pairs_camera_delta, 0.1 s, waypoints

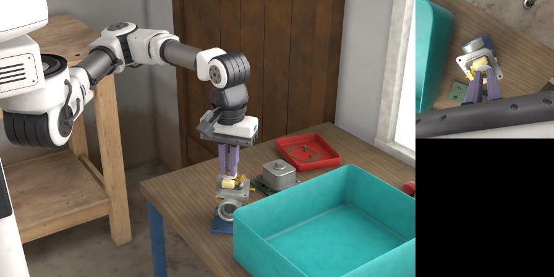R 45 64 1215, 2 88 47, -93 -16 33, 10. Base. Camera 758, -3 -88 -47

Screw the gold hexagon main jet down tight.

position x=+1 y=+0 z=+0 rotation rx=+0.0 ry=-0.7 rz=-0.3 grip=-10 | base forward=+0 left=+0 turn_left=+0.0
